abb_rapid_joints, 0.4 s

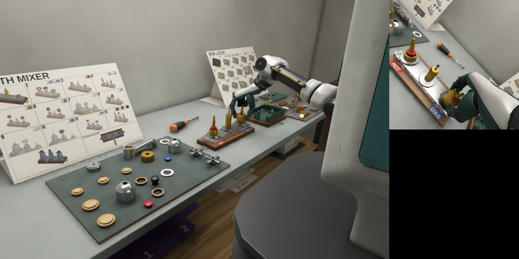R joints 29 44 75 55 -72 -24, 533 -514 70, -1 0 -100, 97 23 -1, 33, tips 14 23 124, 24 72 125, 6 72 125, -10 40 64, -21 40 58. Torso joints 352. Base. Camera 6 358 434, 61 -69 -39, -74 -67 2
MoveAbsJ [28.8,44.3,74.6,55.1,-71.9,-24.5], vmax, fine, tool0;
g_MoveTo 33.5;
Set_thumb [14.4,23.5,124.4];
Set_index [24.0,72.1,125.4];
Set_middle [6.2,71.8,125.4];
Set_ring [-9.7,40.4,64.4];
Set_little [-21.2,39.6,58.3];
Set_torso [352.1];
Set_base [0.0,0.0,0.0];

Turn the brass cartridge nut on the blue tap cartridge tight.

MoveAbsJ [24.3,35.8,83.5,18.7,-73.5,25.5], vmax, fine, tool0;
g_MoveTo 17.8;
Set_thumb [16.5,39.8,120.4];
Set_index [23.1,62.0,123.3];
Set_middle [6.3,61.7,122.3];
Set_ring [-9.6,40.3,60.1];
Set_little [-20.4,39.6,54.8];
Set_base [0.0,-0.1,0.0];
